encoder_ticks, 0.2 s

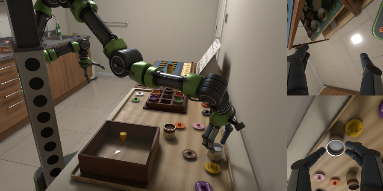R joints 72 43 49 38 -78 107, 342 -822 63, 0 0 -100, -100 5 0, 50, tips 0 -33 145, 12 34 146, -12 33 146. L joints -1 -35 139 0 -109 0, 308 218 56, 57 0 -82, -82 0 -57, 126, tips 0 75 145, 12 -74 147, -12 -74 147. Torso joints 642. Base. Camera -215 -1165 510, 52 76 -40, 82 -57 1
2871,2536,2605,2483,1156,3265,50,0,-33,145,12,34,146,-12,33,146,2042,1653,3626,2049,803,2053,126,0,75,145,12,-74,147,-12,-74,147,642,0,0,2048

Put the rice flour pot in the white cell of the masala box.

2871,2536,2580,2486,1176,3249,42,0,-29,146,12,31,146,-12,30,146,2042,1653,3626,2049,803,2052,126,0,75,145,12,-74,147,-12,-74,147,642,0,0,2048
